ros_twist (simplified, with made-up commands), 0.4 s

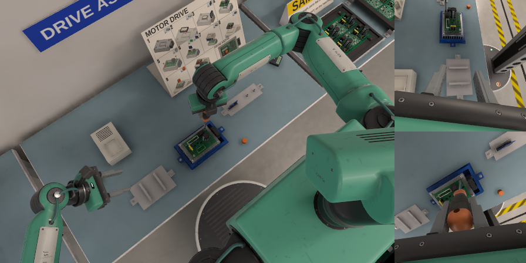R 450 -34 209, 1 0 -100, -34 -94 0, 32. L 426 312 223, -13 -72 -68, -98 18 -1, 48. Base. Camera 174 228 1064, 27 -22 -94, -62 -79 1

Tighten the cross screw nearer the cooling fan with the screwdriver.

right_twist: {linear: {x: -0.002, y: -0.001, z: 0.012}, angular: {x: -0.01, y: 0.01, z: 1.47}}
right_gripper: {position: 0.012}
left_twist: {linear: {x: 0.000, y: 0.000, z: 0.000}, angular: {x: 0.00, y: 0.00, z: 0.00}}
left_gripper: {position: 0.048}
cmd_vel: {linear: {x: 0.000, y: 0.000}, angular: {z: 0.000}}
